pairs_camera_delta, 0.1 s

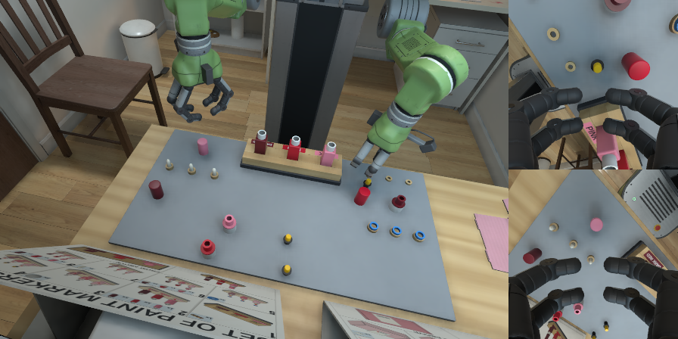R -114 -124 647, -4 65 76, 83 -40 39, 22, tips 19 -19 131, 18 19 131, -18 18 131, -18 -18 130. L 266 -18 701, -17 58 80, -57 60 -55, 22, tips 19 19 130, 18 -19 131, -18 -19 130, -18 19 130. Base. Camera 1326, 4 -65 -76

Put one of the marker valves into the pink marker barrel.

R: position x=+0 y=+0 z=+0 thumb thumb_x=+0 thumb_y=+0 thumb_z=+0 index index_x=+0 index_y=+0 index_z=+0 middle middle_x=+0 middle_y=+0 middle_z=+0 ring ring_x=+0 ring_y=+0 ring_z=-1 | L: position x=+9 y=+7 z=+6 rotation rx=-2.6 ry=+16.1 rz=+15.7 grip=+1 thumb thumb_x=+0 thumb_y=-1 thumb_z=+0 index index_x=+0 index_y=-1 index_z=+0 middle middle_x=+0 middle_y=+0 middle_z=+0 ring ring_x=+0 ring_y=+0 ring_z=+0 | base forward=+0 left=+0 turn_left=+0.0
